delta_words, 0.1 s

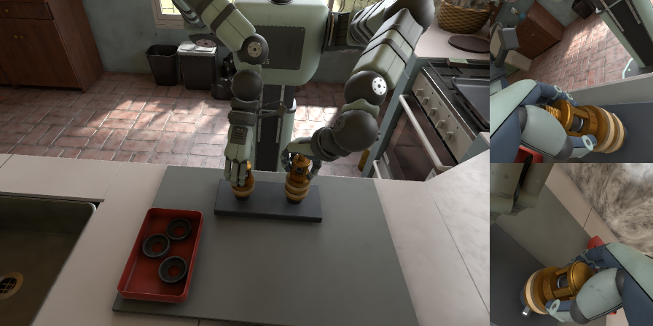R -1 502 496, -1 100 0, -21 0 -98, 40, tips 13 14 105, 18 67 106, 3 66 105, -11 61 102. L 134 475 482, -1 100 0, 63 1 -78, 39, tips 14 -16 104, 18 -68 105, 3 -68 106, -10 -60 102. Base. Camera 610, 1 69 73, 100 -1 0

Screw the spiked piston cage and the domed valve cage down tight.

R right 0 tipaway 0 open 4t500499500i500502500m500502500r500502500 L right 0 tipaway 0 open 5t500502500i500498500m500498500r500498500 B500500500
